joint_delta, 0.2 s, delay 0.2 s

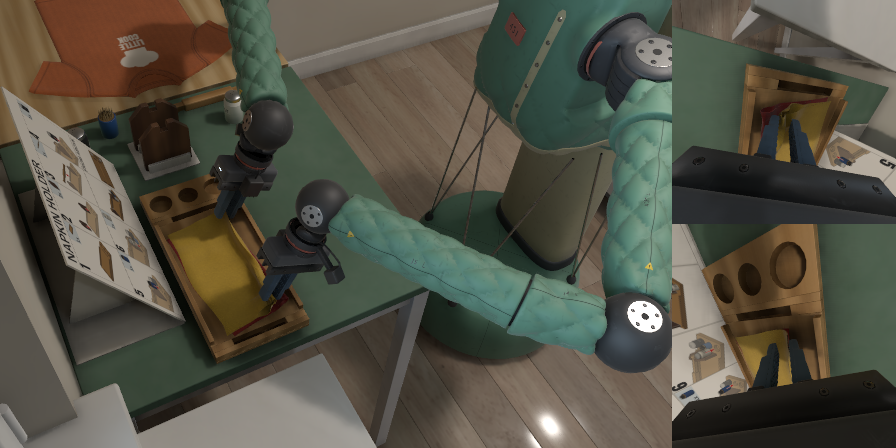R joints 91 24 -95 98 65 -78 -13, 855 38 53, 44 0 -90, -90 -1 -44, 16. L joints 81 50 -82 107 63 -78 -32, 852 245 53, 44 0 -90, 90 1 44, 16. Torso joints 532. Base. Camera 1145 902 1129, -34 -54 -77, -88 46 6

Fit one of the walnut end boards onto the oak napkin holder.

R531513513541531472521500 L525523519546538456509500 T497 B500500500
